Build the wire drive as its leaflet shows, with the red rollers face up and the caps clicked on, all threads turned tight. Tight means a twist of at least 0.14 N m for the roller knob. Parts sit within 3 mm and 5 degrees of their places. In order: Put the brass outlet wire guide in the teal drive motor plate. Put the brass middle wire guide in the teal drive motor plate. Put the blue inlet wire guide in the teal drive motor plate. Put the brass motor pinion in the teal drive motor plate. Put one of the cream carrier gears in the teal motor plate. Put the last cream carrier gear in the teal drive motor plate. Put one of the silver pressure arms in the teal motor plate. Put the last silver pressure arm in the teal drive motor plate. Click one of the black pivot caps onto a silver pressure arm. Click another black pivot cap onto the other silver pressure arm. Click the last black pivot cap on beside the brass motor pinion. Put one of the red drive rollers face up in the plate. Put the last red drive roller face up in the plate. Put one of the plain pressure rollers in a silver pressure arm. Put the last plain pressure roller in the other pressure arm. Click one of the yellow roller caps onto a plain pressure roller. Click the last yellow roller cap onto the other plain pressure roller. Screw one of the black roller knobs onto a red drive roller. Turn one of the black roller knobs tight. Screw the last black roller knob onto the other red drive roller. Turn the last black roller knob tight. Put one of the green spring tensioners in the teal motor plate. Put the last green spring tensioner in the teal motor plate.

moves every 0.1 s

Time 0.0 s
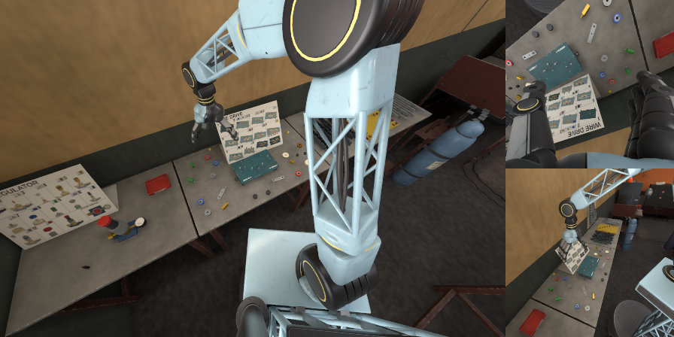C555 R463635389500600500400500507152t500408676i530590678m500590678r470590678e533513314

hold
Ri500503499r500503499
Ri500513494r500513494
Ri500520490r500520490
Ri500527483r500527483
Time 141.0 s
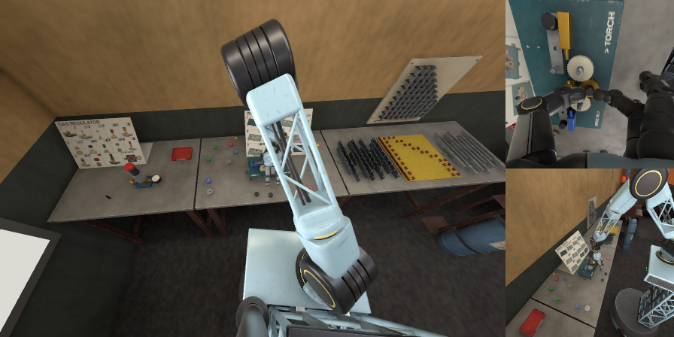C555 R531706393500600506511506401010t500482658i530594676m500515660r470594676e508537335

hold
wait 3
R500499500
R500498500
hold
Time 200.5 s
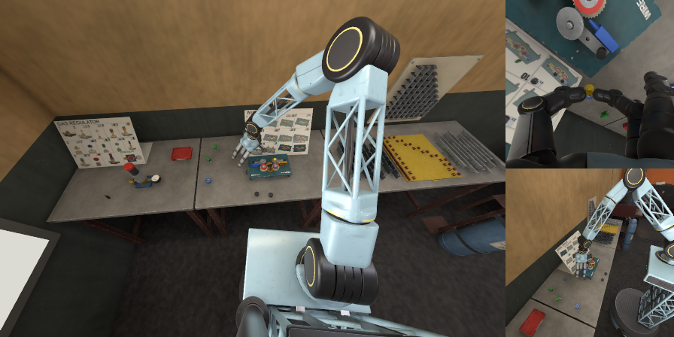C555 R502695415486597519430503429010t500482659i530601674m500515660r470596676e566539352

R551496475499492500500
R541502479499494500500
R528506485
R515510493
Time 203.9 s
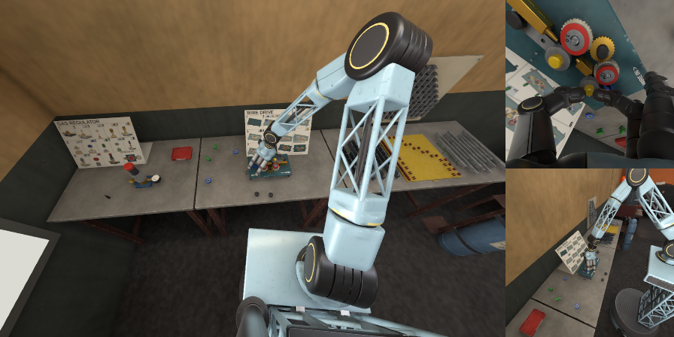C555 R521702406487598517437505422010t500482658i530601674m500515660r470596676e575537349

hold
hold
Rt500506497m500491495
R501500500t500499500m500499500
Rm500501500
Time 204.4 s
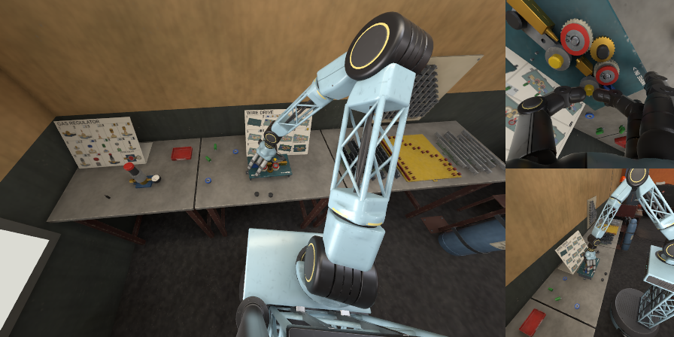C555 R521702406486598517438505422010t500482659i530601674m500515660r470596676e575538349

hold
Rt500498500m500502500
Rt500498500m500502500
Rt500495500i500508495m500505500r500510495
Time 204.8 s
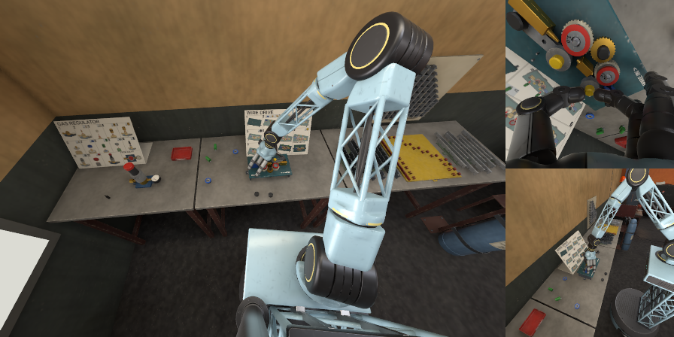C555 R522702406486598517438505422014t500480658i530601674m500517661r470596676e575537349

R500497500t500494500i500513491m500507500r500517491
R500492499i500518488r500517490
R501487496500499500500i500514490r500516489
R504488481500494498500i500510492r500513490
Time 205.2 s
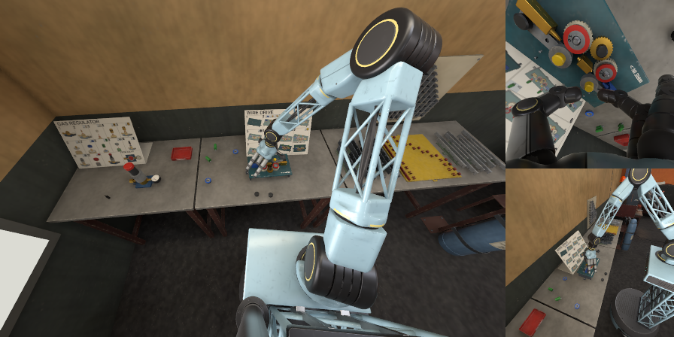C555 R522698405486598517439505421025t500475658i530620661m500523661r470617663e576536347

R507494464499488497500i500505495
R509502450498482495500i500503497r500505495
R511509445497476493500i500503497
R511513445496473492500t500501500i500503497r500502498
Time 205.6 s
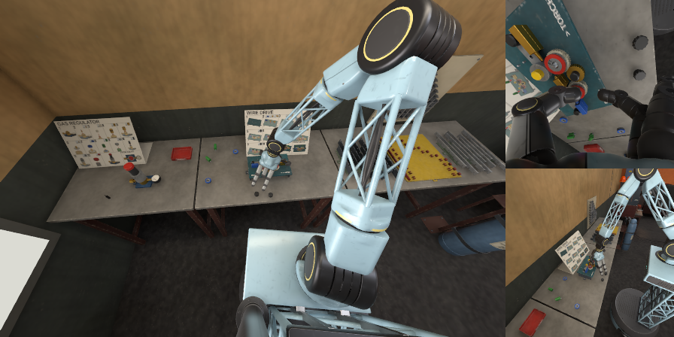C555 R526700384491599511464507407026t500474658i530620661m500523661r470623658e576530342

R511514445495473492500i500503497
R511515448494475493500i500503497
R510516452494478494500i500503497
R508518461495484495500i500503497
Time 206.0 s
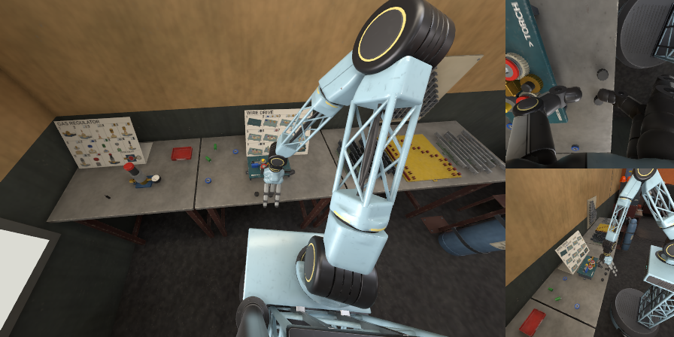C555 R531706363498600502499502400025t500475658i530617663m500523661r470625656e573530342

R505519471497490497500i500503497
R503516483498495498500
R502512493i500505496
R501507499
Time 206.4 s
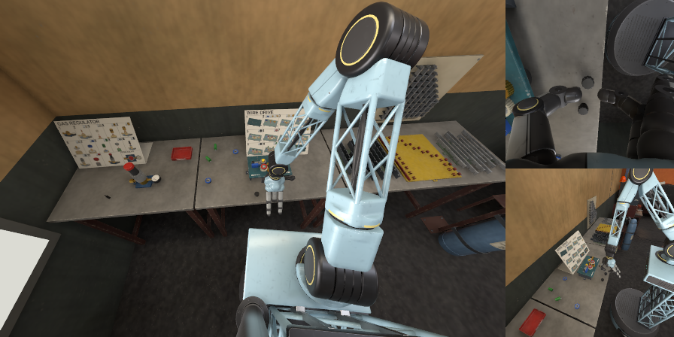C555 R532712357500600500505500400025t500475658i530617663m500523661r470625657e567533346

R500504500i500506495
Ri500505496
Ri500504496
hold
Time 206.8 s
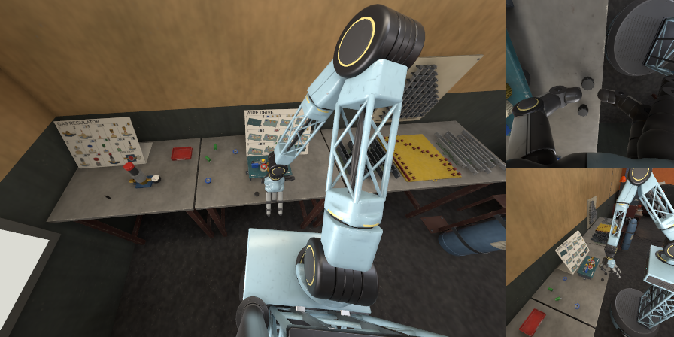C555 R532713357500600500505500400025t500475658i530622659m500523661r470625657e566534347

hold
R499506501e499506506
R499513502
R499516502
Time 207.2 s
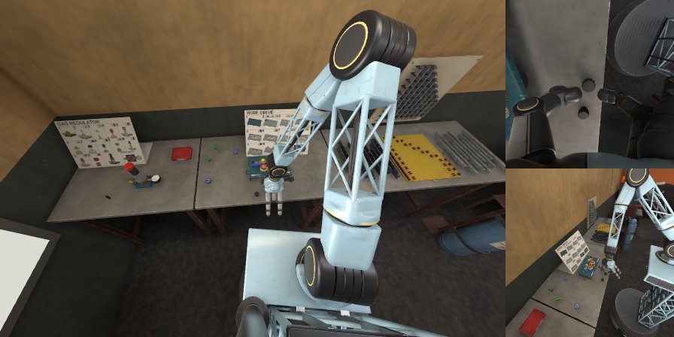C555 R532717357500600500505500400025t500475658i530624657m500523661r470625657e565536349

R499515500
R500510500
R500507500
hold
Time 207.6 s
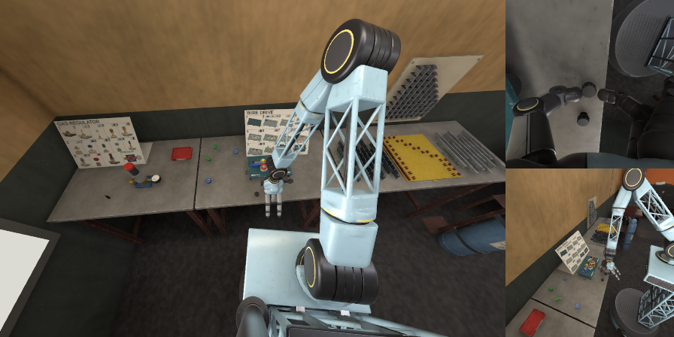C555 R531721357500600500505500400025t500475658i530624657m500523661r470625657e563540353

R500501500
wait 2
Rt500503500m500496500
Rt500505500m500494500
hold
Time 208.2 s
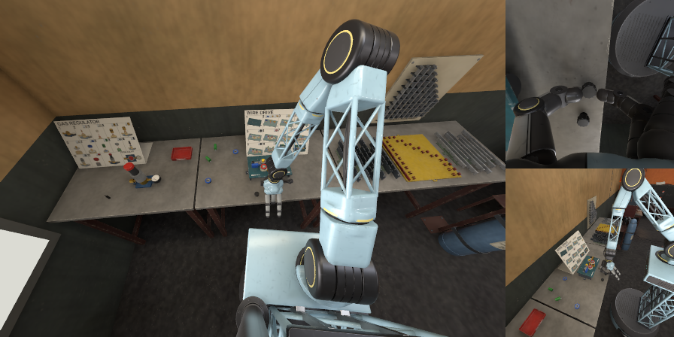C555 R531721358500600500505500400022t500476658i530624657m500522661r470625657e563540353

Rt500504500m500494500
Rt500500499m500496498r500499501
Rt500503497i500495504m500491495r500495505
Rt500507495i500493506m500487492r500493506
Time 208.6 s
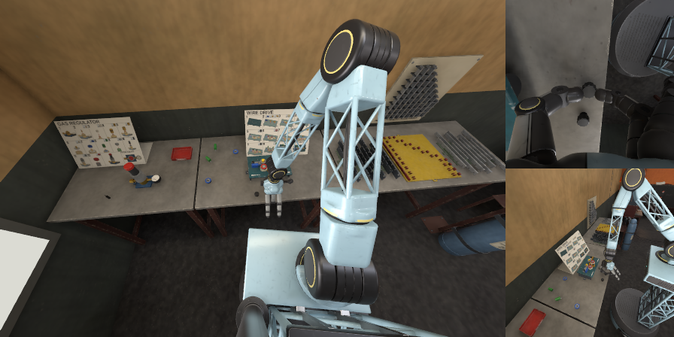C555 R531721357500600500505500400018t500477659i530623658m500518661r470624658e563540353

Rt500508495i500492506m500487493r500493506
R500496500t500510495i500492506m500486493r500492506
R500490500i500492506r500492506
R499484505500498500500i500492505r500492506e513489489
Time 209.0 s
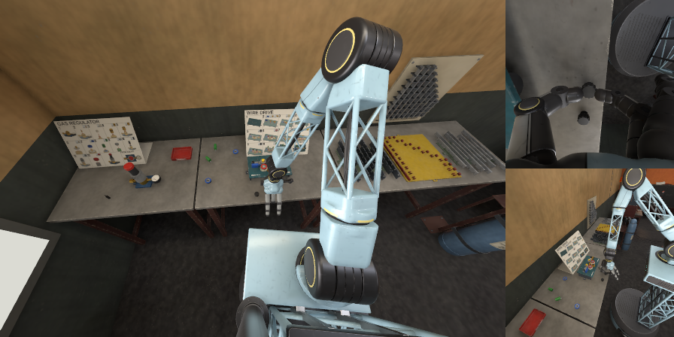C555 R531719358500600500505500400018t500477659i530613666m500518660r470614666e563539352

R497478513500495500500i500492505r500492505e526490488
R496475522500491500500i500492505r500492505
R494474529500487500500i500492505r500493504
R492474534500484500500i500492504r500493504
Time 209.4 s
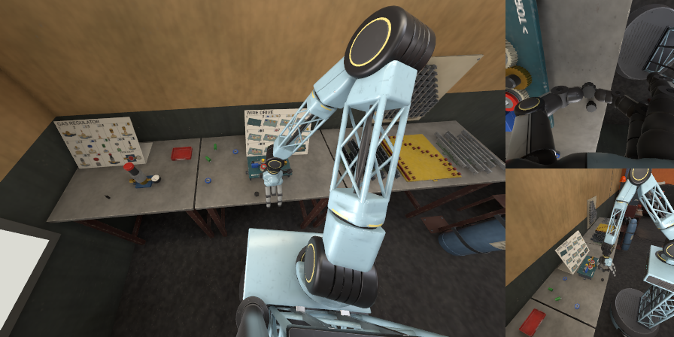C555 R530709366501600500517500402018t500477659i530604672m500518660r470605672e574535347

R491473540499481501500i500492504
R491473544499478501500
R490475545500478501500i500496502r500497501e534516505
R490478543501481500500e526517508
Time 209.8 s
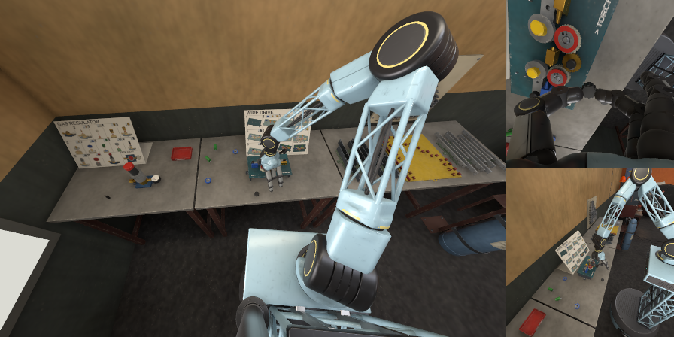C555 R526697383500600500545500411018t500477659i530596676m500518660r470599675e588539347

R492486537500486500500r500497501e516516509
R493494531500491500500r500497501e506515510
R495502520501495500500
R498507508
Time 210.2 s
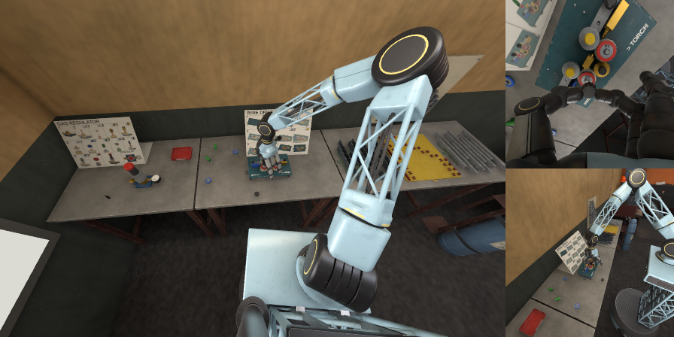C555 R523694396501600499558499419018t500477659i530595676m500518660r470595676e593545351

R500507501
R500504500
hold
hold
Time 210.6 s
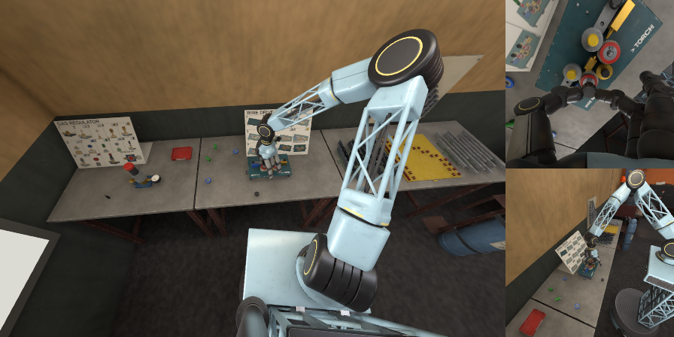C555 R523696396500600500559500419018t500477659i530595676m500518660r470595676e592546352

hold
R500501500500500501500
R500503500501500502500
R499504500502500502500
R499505500502500501500
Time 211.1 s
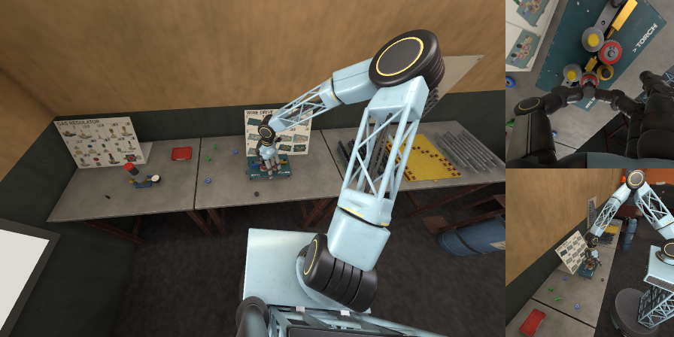C555 R523697396499600501559502419018t500477659i530595676m500518660r470595676e593546352

R500505500
R500505500
R500504500
R500500500
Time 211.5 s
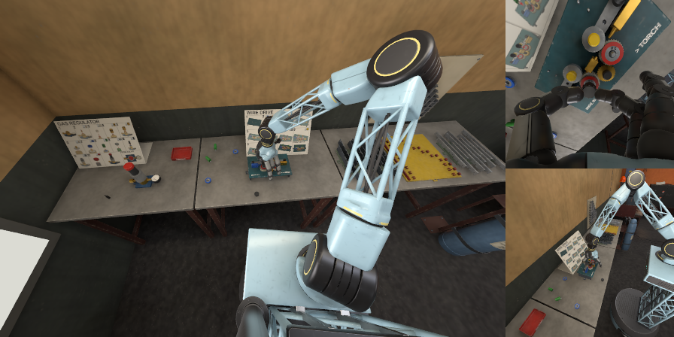C555 R522698396498600502559503419017t500478658i530595676m500518660r470595676e592546353

hold
hold
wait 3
Rt500510494m500484492
R500500500500501500500t500511493m500483491
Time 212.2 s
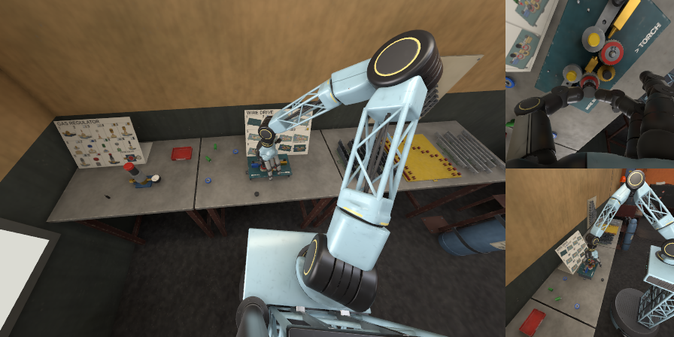C555 R522698396498600502559503419017t500478658i530595676m500518661r470595676e592546352

R500500500500509500500
R499500500500519500500
R499500500500532500500
R499500500500541500500
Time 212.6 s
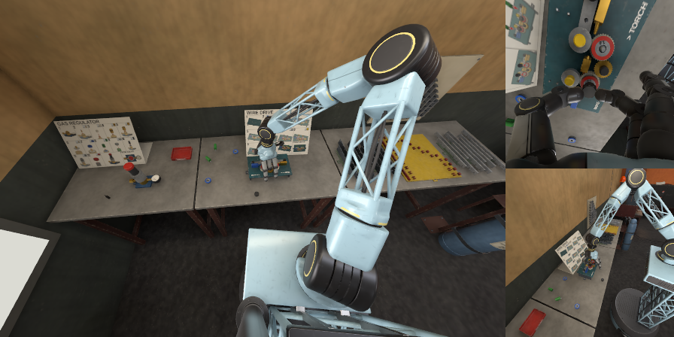C555 R522698396499600503528503404017t500478658i530595676m500519661r470595676e588543352

R498500500500545500500
R498500500500547499500
R498501501500548499500
R498501501500549500500
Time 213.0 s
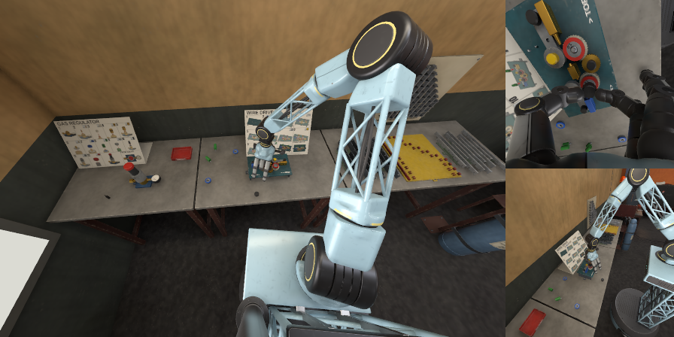C555 R522698396501600503460503408018t500478658i530595676m500519661r470595676e576538350

R498500502500549500500
R498501502500550500500
R498501502500551499500
R498501503500553499500
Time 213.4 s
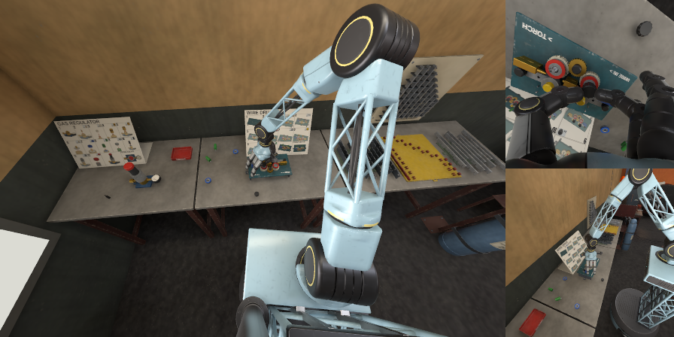C555 R522698396503600501409503459018t500478658i530595676m500518660r470595676e564534348

R498501503500554500500
R499501504500555500500e477497497
R499501504500556499500e477498497
R500501504500557499500
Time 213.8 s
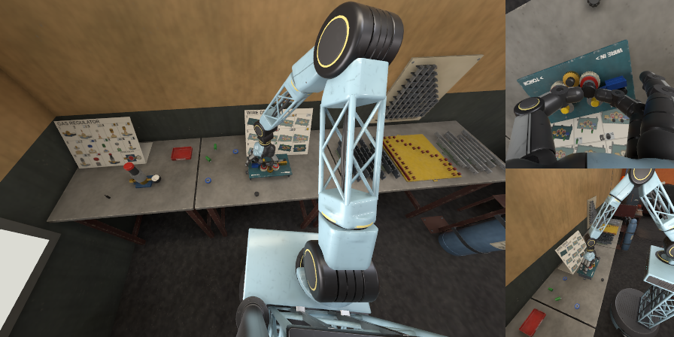C555 R522698397503600498408503538017t500477658i530595676m500518660r470595676e554532346

R500501504501557500500
R501500504501557500500
R501501504500557500500
R502501503500557500500
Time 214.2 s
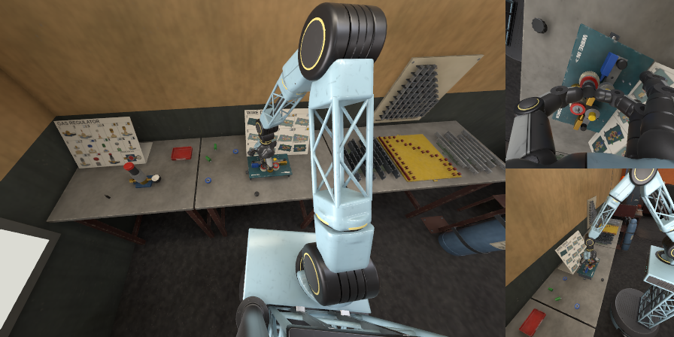C555 R522698397501600497466503594017t500477658i530595676m500517660r470595676e545531343

R502501503500557499500
R502501502500557499500
R502501502500557500500
R502501501501558500500
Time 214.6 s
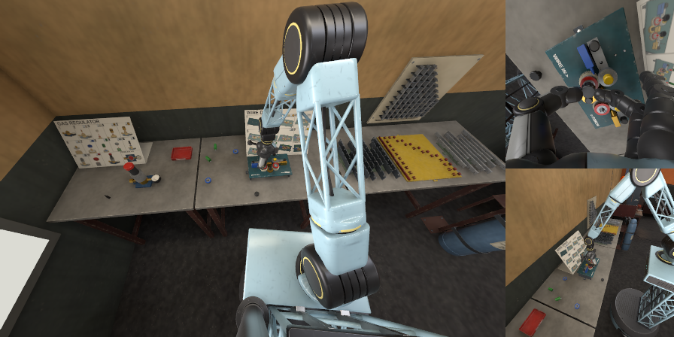C555 R522698397498600497547504588017t500477658i530595676m500517660r470595676e536530341

R502501501500558499500
R502500501500557499500
R502501501500557499500
R501501500500557499500
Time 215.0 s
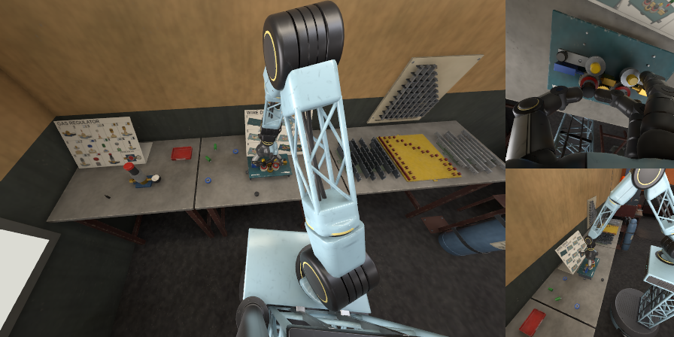C555 R522698397497600499597503524017t500477658i530595676m500517660r470595676e526530338

R501501500500557499500
R501501500500557500500
R500500500500556499500
R500500501500554499500
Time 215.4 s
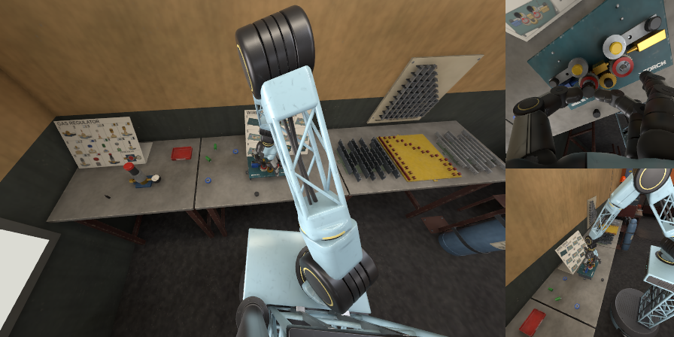C555 R522698396497600501583503445017t500477658i530595676m500518660r470595676e514532334

R499501501500553499500
R500501501500552500500
R500501501500551500500
R499501501500549499500
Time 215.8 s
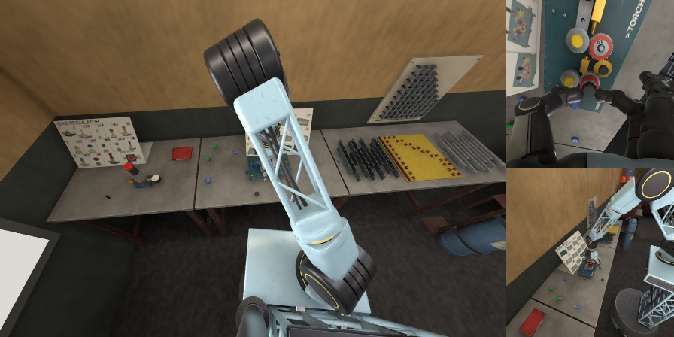C555 R522698396499600503523503403017t500478658i530595676m500518661r470595676e502536330

R499500501500542499500
R499500502500532500500
R500500502500518500500
hold
